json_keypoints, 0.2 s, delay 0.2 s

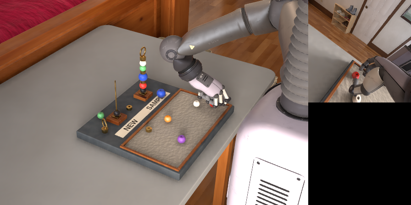R 351 -396 34, 0 -29 -96, -100 0 0, 16, tips 14 19 91, 14 59 92, 5 37 62, -9 34 55. Base. Camera -45 527 713, 44 -70 -57, -84 -54 1
{"arm": {"points": [351.3, -361.6, 149.0, 369.1, -396.2, 34.1, 333.1, -396.3, 34.2], "thumb": [13.8, 19.1, 90.6], "index": [14.3, 58.7, 92.0], "middle": [4.8, 36.7, 62.4], "ring": [-8.6, 33.9, 55.4]}, "base": [0.0, 0.0, 0.000]}

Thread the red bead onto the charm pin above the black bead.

{"arm": {"points": [350.9, -363.9, 136.6, 364.5, -398.6, 21.7, 336.9, -398.6, 21.8], "thumb": [14.8, 23.3, 90.7], "index": [15.3, 49.2, 92.2], "middle": [4.7, 36.7, 62.5], "ring": [-8.6, 33.9, 54.8]}}
